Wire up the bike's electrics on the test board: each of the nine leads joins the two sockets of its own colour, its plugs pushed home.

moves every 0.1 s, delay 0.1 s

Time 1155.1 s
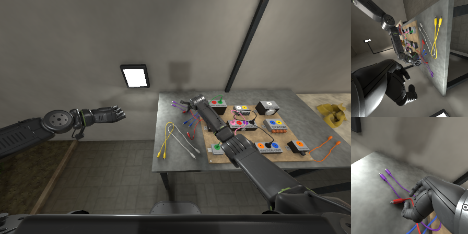C551 R521646389475597506521500598007t515525591i515554592m505537562r491534555l482533550e559601294 L436601340513549586401500515007t514474591i515447592m505463562r492466556l482467550e372560245 E500550

R508473491499485490500
R510471488499482488500
R511470486499480487500
R513470484499480487500
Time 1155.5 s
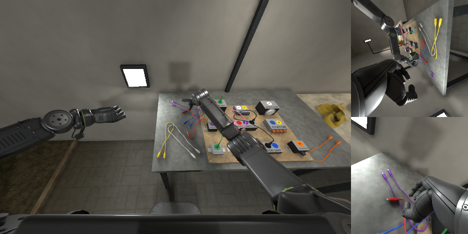C551 R524637386487599501503499600007t515525591i515554592m505537562r491534555l482533550e565599295 L436601340513549586401500515007t514474591i515447592m505463562r492466556l482467550e372560245 E500550

R514471482500480487500
R515472481501480487500
R516474480502480486500
R517475479503479486500
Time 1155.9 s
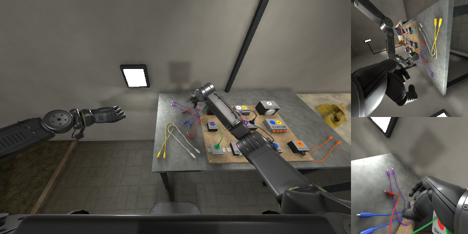C551 R529628380502600501480499598007t515525591i515554592m505537562r491534555l482533550e573597294 L436601340513549586401500515007t514474591i515447592m505463562r492466556l482467550e372560245 E500550

R517477478503479487500
R518478477504480487500e534487494
R518480477505480488500e537483493
R519481477506480488500e538483491
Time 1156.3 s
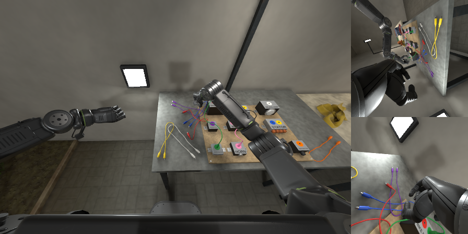C551 R535621373516598508458499591007t515525591i515554592m505537562r491534555l482533550e584594292 L436601340513549586401500515007t514474591i515447592m505463562r492466556l482467550e372560245 E500550

R520482476506480489500
R520483476507480489500
R520484475507480489500
R520485475508480490500
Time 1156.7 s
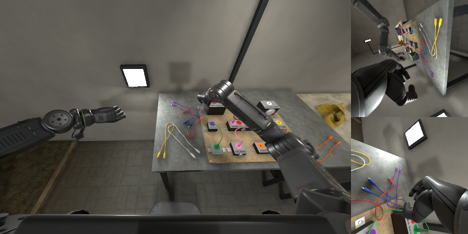C551 R541615366525594521438499578007t515525591i515554592m505537562r491534555l482533550e595590287 L436601340513549586401500515007t514474591i515447592m505463562r492466556l482467550e372560245 E500550

R521486476509480490500
R520486476510480491500
R521487476510480491500
R520489476510480492500
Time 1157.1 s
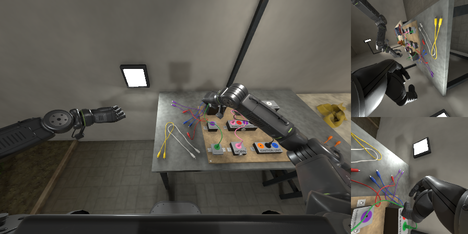C551 R547610359529588538422499562007t515525591i515554592m505537562r491534555l482533550e606586279 L436601340513549586401500515007t514474591i515447592m505463562r492466556l482467550e372560245 E500550

R520490476511480493500e529488468
R520491477512480493500
R520491477512480494500
R519492478512480494500
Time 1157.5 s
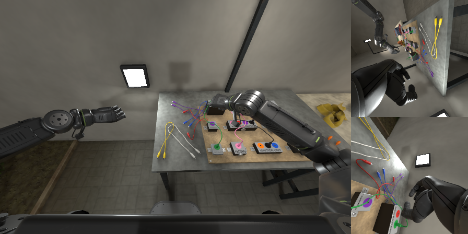C551 R554607352525579555409499542007t515525591i515554592m505537562r491534555l482533550e616581268 L436601340513549586401500515007t514474591i515447592m505463562r492466556l482467550e372561245 E500550

R519492478512480495500
R518493479513480496500
R517493480513479497500
R516494481513479498500
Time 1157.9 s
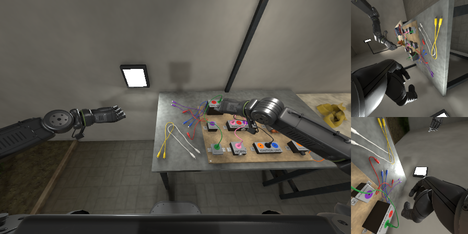C551 R559604346514569571402500520007t515525591i515554592m505537562r491534555l482533550e624572256 L436601340513549586401500515007t514474591i515447592m505463562r492466556l482467550e371561245 E500550

R515495483513480499500
R515495485513481500500
R513496488513483500500
R511497491511485500500
